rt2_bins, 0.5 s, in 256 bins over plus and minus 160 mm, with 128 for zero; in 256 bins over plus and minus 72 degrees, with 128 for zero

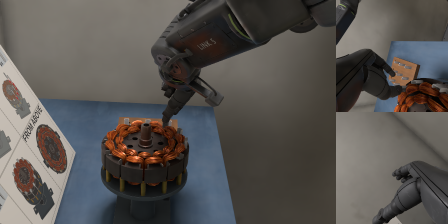R 587 -83 389, 58 81 12, 81 -58 5, 81, tips 13 -10 103, 18 89 104, 3 90 105, -11 90 102, -24 88 86. L 386 142 177, 35 -16 -93, 40 92 -1, 12, tips 12 -22 104, 13 -56 105, 6 -37 62, -8 -34 55, -18 -32 50. Base. Camera 364 899 572, 3 -89 -46, -100 -7 6

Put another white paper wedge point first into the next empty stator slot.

0 128 128 128 128 128 128 0 128 128 128 128 128 128 128 128 128 128 128 128 128 128 128 160 66 119 141 121 146 224 127 128 128 128 128 128 128 128 128 128 128 128 128 128 128 128 128 128
